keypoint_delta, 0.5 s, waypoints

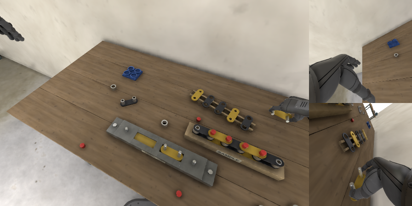R 483 476 312, 22 94 27, -78 0 63, 37, tips 13 5 104, 12 73 105, 5 37 55, -9 34 49, -18 33 44. L -389 220 359, 0 100 0, -3 0 -100, 81, tips 13 10 103, 18 -89 104, 3 -90 105, -11 -90 102, -24 -88 86. Base. Head 1 52. Camera 522, 0 79 61, 100 0 0

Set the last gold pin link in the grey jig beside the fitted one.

R553487539390512416441512420t499515499i501486499m500500499r500501499l500501499 L500500500500500499500500499 B500500500
